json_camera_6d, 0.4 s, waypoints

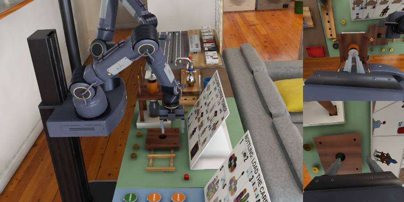R 98 134 1615, 7 88 47, 99 -3 -10, 80. L 0 -161 1693, 7 88 47, -21 47 -86, 11. Base. Camera 933, -7 -88 -46
{"right": {"position": [0.098, 0.134, 1.615], "rotation": [0.080, -0.471, 0.879, 0.994, -0.025, -0.104], "gripper": 0.080}, "left": {"position": [0.000, -0.161, 1.693], "rotation": [0.975, 0.038, -0.220, -0.211, 0.469, -0.858], "gripper": 0.011}, "base": [0.000, 0.000, 0.000]}

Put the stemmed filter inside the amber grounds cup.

{"right": {"position": [0.098, 0.134, 1.615], "rotation": [0.080, -0.471, 0.879, 0.994, -0.026, -0.105], "gripper": 0.080}, "left": {"position": [0.000, -0.146, 1.702], "rotation": [0.975, 0.038, -0.219, -0.211, 0.468, -0.858], "gripper": 0.000}, "base": [0.000, 0.000, 0.000]}
